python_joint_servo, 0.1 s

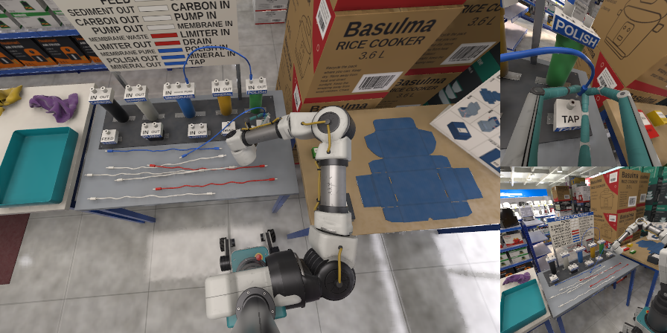R joints 119 17 -130 103 -140 88 38, 736 -177 879, 81 -46 -36, -49 -87 0, 5, tips 0 -12 197, 2 7 196, -4 7 196. Torso joints 239. Base. Camera 160 -14 1736, 35 -6 -93, -16 -99 0
arm.servo_j([2.069, 0.290, -2.269, 1.791, -2.450, 1.540, 0.669])
arm.gripper.move(0.005)
arm.move_thumb(0.000, -0.012, 0.197)
arm.move_index(0.002, 0.007, 0.196)
arm.move_middle(-0.004, 0.007, 0.196)
torso.move(0.239)
base.move(0.000, 0.000, 0.000)

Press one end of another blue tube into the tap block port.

arm.servo_j([2.073, 0.298, -2.263, 1.783, -2.418, 1.506, 0.620])
arm.gripper.move(0.054)
arm.move_thumb(0.000, 0.023, 0.181)
arm.move_index(-0.034, -0.019, 0.171)
arm.move_middle(0.033, -0.019, 0.171)
